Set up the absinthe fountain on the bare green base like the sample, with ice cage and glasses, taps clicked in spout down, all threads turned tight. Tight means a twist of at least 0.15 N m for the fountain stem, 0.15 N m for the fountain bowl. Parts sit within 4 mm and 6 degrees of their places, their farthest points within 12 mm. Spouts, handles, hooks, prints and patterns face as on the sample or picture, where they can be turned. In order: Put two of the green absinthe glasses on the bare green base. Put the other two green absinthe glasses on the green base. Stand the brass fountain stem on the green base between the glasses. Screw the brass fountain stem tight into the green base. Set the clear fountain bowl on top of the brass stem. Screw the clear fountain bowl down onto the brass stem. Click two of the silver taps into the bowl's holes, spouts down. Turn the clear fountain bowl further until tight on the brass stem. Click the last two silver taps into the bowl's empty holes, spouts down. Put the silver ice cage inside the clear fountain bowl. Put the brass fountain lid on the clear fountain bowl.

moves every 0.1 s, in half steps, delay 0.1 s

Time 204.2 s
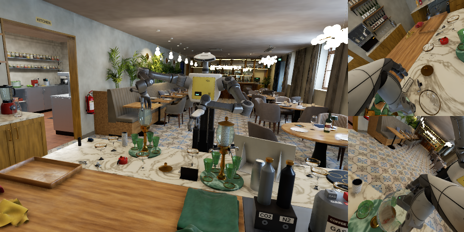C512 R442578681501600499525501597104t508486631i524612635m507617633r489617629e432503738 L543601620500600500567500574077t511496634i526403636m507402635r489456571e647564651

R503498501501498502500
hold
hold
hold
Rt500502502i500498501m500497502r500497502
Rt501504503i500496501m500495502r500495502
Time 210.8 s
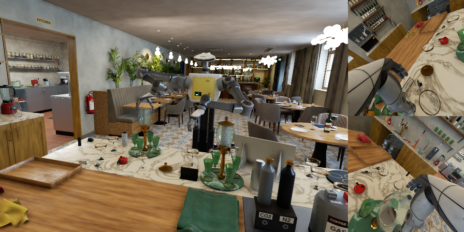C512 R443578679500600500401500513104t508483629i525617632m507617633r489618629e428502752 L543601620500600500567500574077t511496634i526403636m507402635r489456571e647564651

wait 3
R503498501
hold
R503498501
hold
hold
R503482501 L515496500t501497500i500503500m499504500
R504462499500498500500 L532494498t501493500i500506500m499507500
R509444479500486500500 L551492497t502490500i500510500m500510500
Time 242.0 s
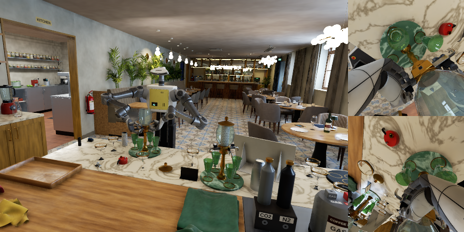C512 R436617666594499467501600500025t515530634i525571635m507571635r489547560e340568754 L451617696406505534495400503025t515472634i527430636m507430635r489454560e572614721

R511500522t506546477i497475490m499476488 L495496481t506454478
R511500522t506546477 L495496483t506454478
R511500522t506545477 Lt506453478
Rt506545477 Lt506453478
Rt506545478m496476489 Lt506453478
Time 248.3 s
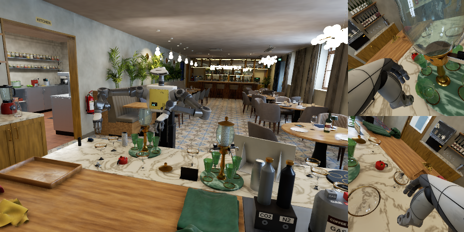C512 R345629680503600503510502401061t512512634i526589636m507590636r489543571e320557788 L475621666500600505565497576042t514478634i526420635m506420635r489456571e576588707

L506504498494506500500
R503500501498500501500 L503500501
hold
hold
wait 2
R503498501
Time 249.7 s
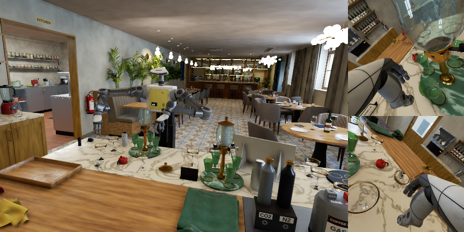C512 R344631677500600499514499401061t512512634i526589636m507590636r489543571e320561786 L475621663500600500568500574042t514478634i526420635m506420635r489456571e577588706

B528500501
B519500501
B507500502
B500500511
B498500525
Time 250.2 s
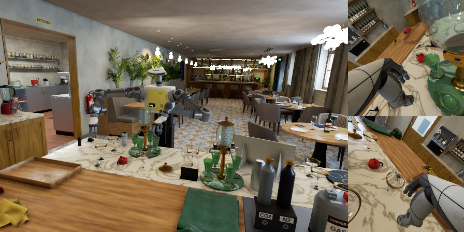C512 R342633665500600500514500401061t512512634i526589636m507590636r489543571e316560775 L473622651500600501567499574042t514478634i526420635m506420635r489456571e574588695

B499500540
B500500552
B501500562
B501500568
B500500571
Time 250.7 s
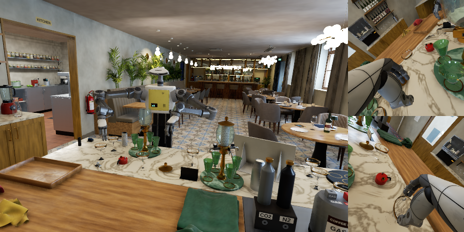C512 R370633644500600500532500405061t512512634i526589636m507590636r489543571e324561750 L502622654500600501552499585042t514478634i526420635m506420635r489456571e591588714

B500500571
B500500568
B500500561
B500500550
B500500538
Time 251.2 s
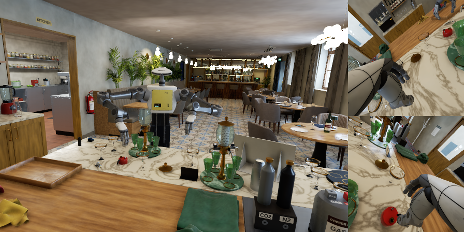C512 R414632624500600500555500416061t512512634i526589636m507590636r489543571e343561715 L539622668500600500530500596042t514478634i526420635m506420635r489456571e611588748

B500500524
hold
hold
hold
hold
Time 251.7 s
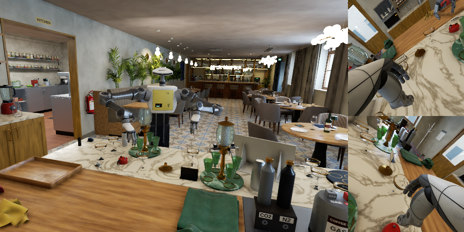C512 R425632622500600500560500420061t512512634i526589636m507590636r489543571e351561705 L547622672500600500524500597042t514478634i526420635m506420635r489456571e615588759

hold
R499498503
R484504498500508500500
R465512492500518500500
R442520484500532500500
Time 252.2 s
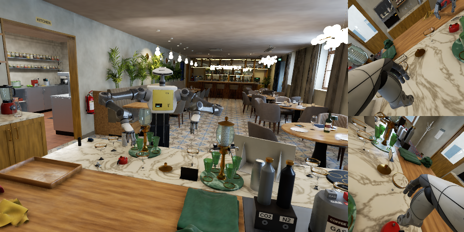C512 R422633621500600500556500417061t512512634i526589636m507590636r489543571e350561705 L547622672500600500524500597042t514478634i526420635m506420635r489456571e615588758

R425526478500548500500
R418530478500560500500
R419528480498564501500
R424526481498566501500
R427526479498568501500
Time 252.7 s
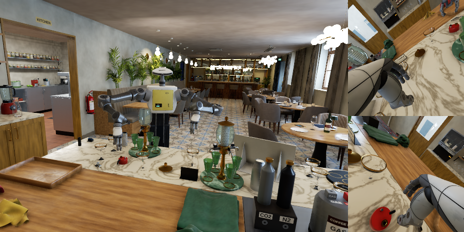C512 R404640615501600501516500401061t512512634i526589636m507590636r489543571e347568710 L547622672500600501524500597042t514478634i526420635m506420635r489456571e615588758

R428528481499568503500e517530489
R427526479499566503500e523526482
R425526478499566503500e529532480
R420530478501566502500e534536478
R421538479501560502500e539536474
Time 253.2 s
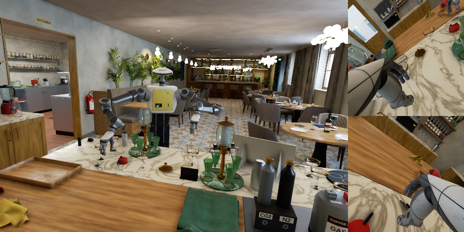C512 R383648609500600500454500411061t512512634i526589636m507590636r489543571e350576708 L547622672500600500524500597042t514478634i526420635m506420635r489456571e615588758

R428544481499550503500e540536476
R454542486499532503500e536530482
R479536495498514501500
R494520500498504501500
hold
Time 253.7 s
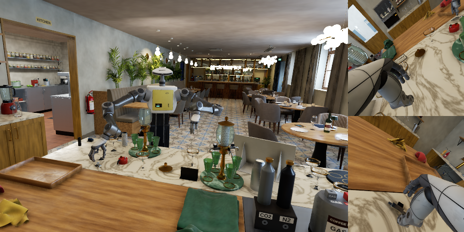C512 R367660605501600500424500434061t512512634i526589636m507590636r489543571e358583704 L547622672500600501524499597042t514478634i526420635m506420635r489456571e615588758

hold
hold
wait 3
R503496501
hold
hold
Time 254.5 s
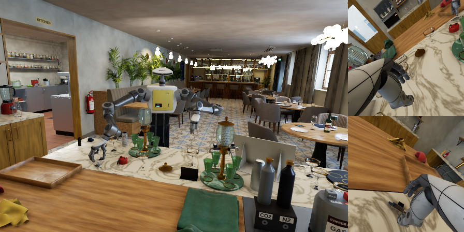C512 R368660605500600500425500434061t512512634i526589636m507590636r489543571e358584704 L547622672500600501524499597042t514478634i526420635m506420635r489456571e615588758

hold
R499502503
R496508501
R496518500501500502500
R497526497
R499530498
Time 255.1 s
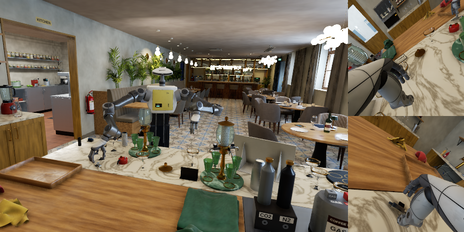C512 R367662604500600500425500434061t512512634i526589636m507590636r489543571e359585703 L547622672500600500524500597042t514478634i526420635m506420635r489456571e615588758

R501528502
R500522504
R500516504
R501510502
R501508502
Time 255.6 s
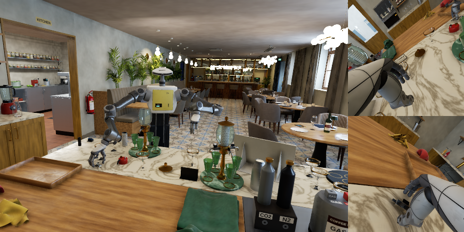C512 R366670604499600500425500434061t512512634i526589636m507590636r489543571e362590703 L547622672500600500524500597042t514478634i526420635m506420635r489456571e615588758

R501504502
hold
hold
Rt501504500i500499500m500498500
Rt501507500i500495500m500495500
Rm500495500
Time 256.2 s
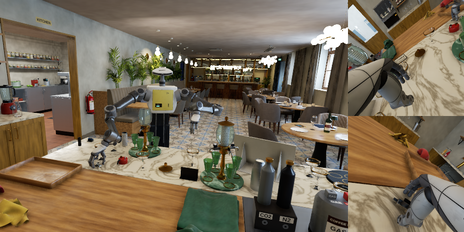C512 R367671604499600500425500434060t512513634i526589636m507590636r489543571e363591703 L547622672500600501524500597042t514478634i526420635m506420635r489456571e615588758

Rt501505500i500495500m500494500
Rt501504500i500495500m500494500
Ri500494500m500494500
Rt501503500i500494500m500494500
Rt501503500i500494500m500494500
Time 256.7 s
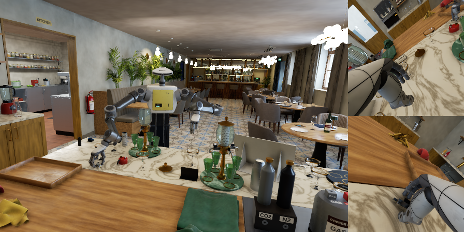C512 R367671604499600500425500434044t514521634i526581636m507581636r489543571e363591703 L547622672500600501524499597042t514478634i526420635m506420635r489456571e615588758

Rt501504500i500494500m500494500
Ri500494499m500494499
Rt501504500i500494499m500494499
Rt501504500i500494500m500494500
Rt500501500m499500500
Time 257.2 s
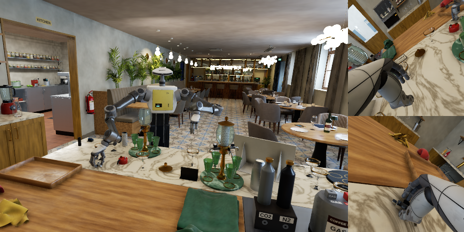C512 R366671604499600500425500434030t514525634i526572635m507572635r489543571e363591703 L547622672500600501524499597042t514478634i526420635m506420635r489456571e615588758

Rt500499500i500496501m500501500
Ri500495500
Ri500494500
Ri500493500
Ri500494500
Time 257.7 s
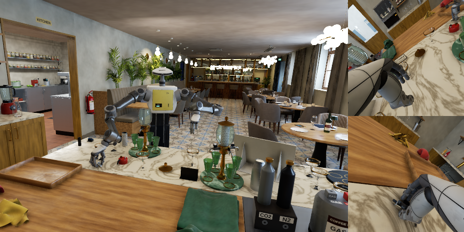C512 R367671604499600500425500434028t514525634i526565636m507573636r489543571e363591703 L547622672500600501524499597042t514478634i526420635m506420635r489456571e615588758

Ri500493500
Rt500505499i499497499m500497499
Rt501512498i499495498m500494498r500500498
Rt500501500i500498500m500496500r500500501
Rt500505499i499496499m500497499r499500500
